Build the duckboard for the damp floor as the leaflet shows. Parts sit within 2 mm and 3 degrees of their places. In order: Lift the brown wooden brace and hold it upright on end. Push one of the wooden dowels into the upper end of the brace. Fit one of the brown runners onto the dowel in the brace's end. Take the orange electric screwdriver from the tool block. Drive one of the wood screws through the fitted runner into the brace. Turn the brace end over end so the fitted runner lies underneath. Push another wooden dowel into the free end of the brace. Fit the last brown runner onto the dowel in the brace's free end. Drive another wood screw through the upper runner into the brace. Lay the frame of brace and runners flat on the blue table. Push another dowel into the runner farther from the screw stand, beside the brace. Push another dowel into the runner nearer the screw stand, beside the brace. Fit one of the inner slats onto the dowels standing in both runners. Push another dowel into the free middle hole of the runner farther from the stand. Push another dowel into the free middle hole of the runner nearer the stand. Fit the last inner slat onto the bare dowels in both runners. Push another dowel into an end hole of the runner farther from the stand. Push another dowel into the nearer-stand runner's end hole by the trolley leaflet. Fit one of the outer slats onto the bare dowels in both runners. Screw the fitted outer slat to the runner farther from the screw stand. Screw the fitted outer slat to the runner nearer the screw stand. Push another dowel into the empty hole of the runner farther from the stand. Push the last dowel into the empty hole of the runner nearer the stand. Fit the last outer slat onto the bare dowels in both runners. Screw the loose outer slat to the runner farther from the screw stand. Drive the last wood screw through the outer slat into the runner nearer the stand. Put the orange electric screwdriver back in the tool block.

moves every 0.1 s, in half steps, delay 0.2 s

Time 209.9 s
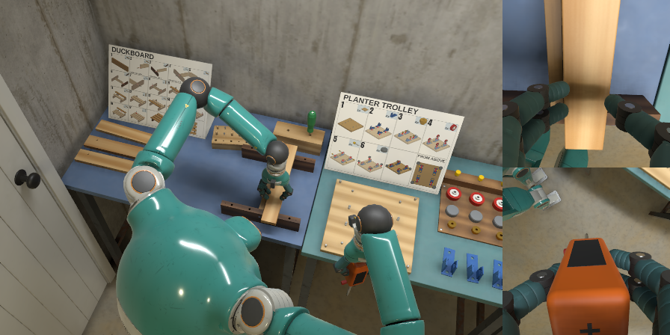C555 R566775366501600501596499528035t500475644i512527646m488527646e572735294 L522844471500600499596500473027t500523646i512479647m488479647e458756495

L530500610i500501500m500501500
L530500610
L529502608
L527504604
L523512580
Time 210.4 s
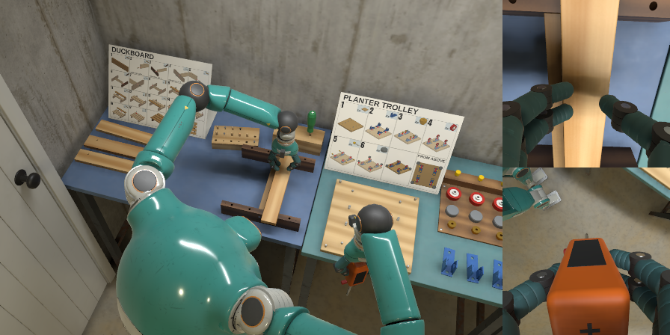C555 R566775366501600501596499528035t500475644i512527646m488527646e572735294 L530844498500600499596500473023t500521645i512480647m488480646e460762496

L514524552
L506530525
L503526508
L501528501
L500534500
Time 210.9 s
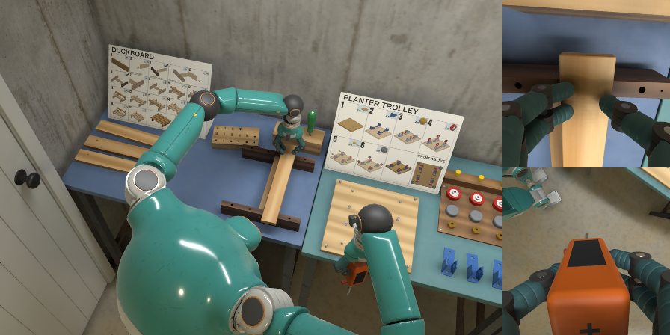C555 R566775366501600501596499528035t500475644i512527646m488527646e572735294 L534847513500600499596500473023t500521645i512481646m488480646e465768494

L500532500
Lt500497499i500502500m500502500
Lt500490497i500507498m500507498
Lt500483493i500513496m500513496
L497532500t500477490i500519494m500519494
